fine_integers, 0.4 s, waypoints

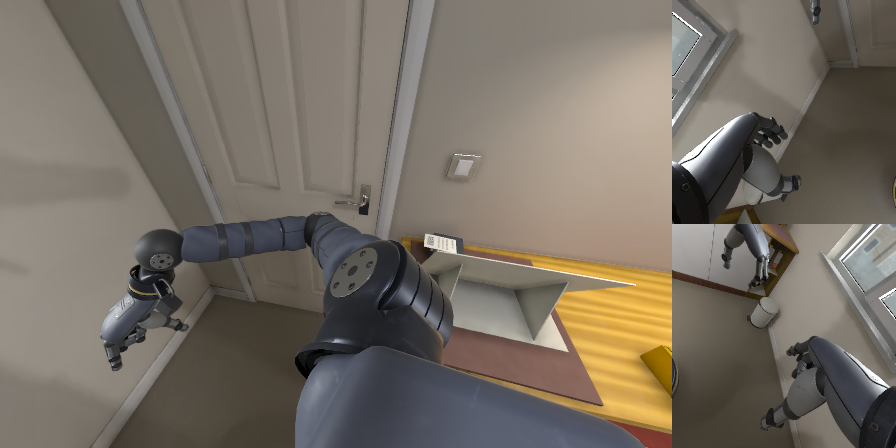R 494 -154 1064, 0 0 -100, 53 85 0, 71, tips 15 -11 123, 15 105 124, 6 44 77, -10 40 72, -21 38 69. L 435 132 1023, -2 8 -100, -92 38 5, 58, tips 15 -10 124, 21 -83 125, 4 -83 125, -13 -83 122, -28 -86 109. Base. Head -72 40. Camera 77 -81 1552, 24 -73 -64, -95 -31 0
49379,-15382,106416,-8634,-30206,24,7070,1503,-1108,12318,1522,10518,12388,593,4406,7739,-1021,4009,7212,-2148,3803,6911,43510,13228,102290,-17298,25848,1219,5797,1489,-998,12425,2127,-8298,12542,431,-8293,12520,-1267,-8343,12193,-2777,-8648,10944,0,0,0,-12512,6983

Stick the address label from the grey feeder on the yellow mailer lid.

49416,-18117,105398,-9151,-30023,711,5545,1505,231,12497,1530,9597,12578,598,4325,7401,-1000,4003,6723,-2143,3878,5971,43512,13228,102289,-17299,25848,1218,5806,1495,-970,12426,2125,-8318,12543,432,-8312,12523,-1264,-8362,12194,-2768,-8645,10945,22,0,2,-12506,6983
